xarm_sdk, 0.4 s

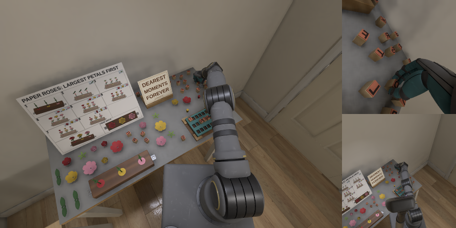R 701 0 25, 12 -17 -98, 82 58 0, 17, tips 12 23 105, 20 53 106, 5 53 106. Base. Head 1 57. Camera 10 160 737, 54 1 -84, 1 -100 0
arm.set_servo_cartesian([700.6, 0.2, 25.2, -179.9, 11.8, 125.2])
arm.set_gripper_position(179)
arm.move_thumb(12.2, 23.2, 105.2)
arm.move_index(20.2, 52.6, 106.1)
arm.move_middle(5.0, 52.9, 106.2)
base.move(0.0, 0.0, 0.0)
head.move(0.8, 57.2)

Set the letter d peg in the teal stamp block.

arm.set_servo_cartesian([690.0, -2.3, 52.6, -180.5, 11.6, 125.1])
arm.set_gripper_position(7)
arm.move_thumb(14.3, 38.6, 100.0)
arm.move_index(19.3, 47.1, 104.0)
arm.move_middle(5.0, 47.6, 103.2)
